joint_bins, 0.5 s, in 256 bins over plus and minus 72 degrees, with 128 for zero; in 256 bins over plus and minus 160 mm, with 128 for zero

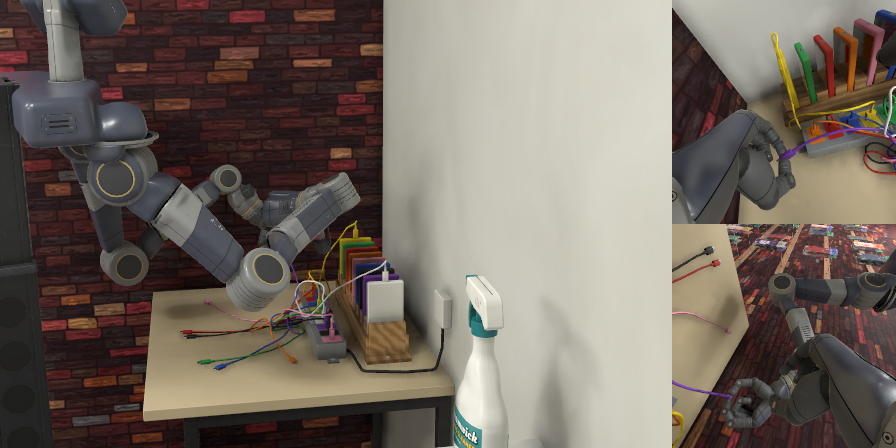R joints 26 52 -56 76 109 -88 -138, 465 35 216, 27 81 -52, -93 36 7, 17, tips 15 24 124, 15 69 125, 6 43 74, -10 40 66, -22 39 60. L joints -2 18 6 101 18 -83 0, 513 139 100, -3 -29 -96, -100 10 0, 0, tips 18 -36 106, 19 -54 108, 6 -43 67, -10 -40 60, -21 -40 54. Torso joints 604. Base. Camera -228 -1751 739, 41 88 -26, 91 -42 -1

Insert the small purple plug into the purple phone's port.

128 128 128 128 128 128 128 46 128 128 128 128 128 128 128 128 128 128 128 128 128 128 128 124 133 129 133 153 111 132 1 129 125 126 129 131 126 128 127 126 127 127 125 128 127 126 128 128 128 128
